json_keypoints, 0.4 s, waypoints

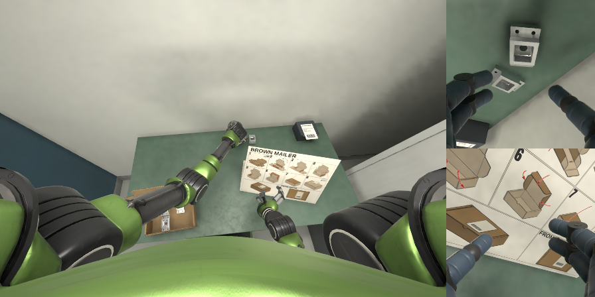R 283 -238 129, 76 -38 -54, 2 -80 59, 62, tips 0 -40 145, 12 39 146, -12 39 147. L 639 -111 91, 22 -36 -91, 85 53 0, 61, tips 0 40 145, 12 -38 146, -12 -38 146. Base. Head 0 62. Camera 96 -1 937, 47 0 -88, 0 -100 0
{"right": {"points": [192.4, -193.0, 193.4, 282.3, -205.4, 105.0, 283.9, -270.9, 153.4], "thumb": [0.0, -39.9, 145.3], "index": [11.5, 38.7, 146.4], "middle": [-11.5, 38.7, 146.6]}, "left": {"points": [612.4, -67.7, 199.4, 673.7, -89.8, 90.7, 604.7, -132.3, 90.7], "thumb": [0.0, 39.9, 145.3], "index": [11.5, -38.2, 146.0], "middle": [-11.5, -38.2, 146.1]}, "base": [0.0, 0.0, 0.000], "head": [0.001, 1.082]}

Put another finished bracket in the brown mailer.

{"right": {"points": [192.7, -192.9, 193.1, 282.7, -205.3, 104.6, 284.3, -271.1, 153.2], "thumb": [0.0, -40.3, 145.3], "index": [11.5, 38.6, 146.3], "middle": [-11.5, 38.8, 146.6]}, "left": {"points": [613.5, -67.7, 165.4, 670.5, -92.1, 56.7, 609.7, -129.7, 56.7], "thumb": [0.0, 32.0, 144.4], "index": [11.5, -32.2, 146.0], "middle": [-11.5, -32.2, 146.1]}}
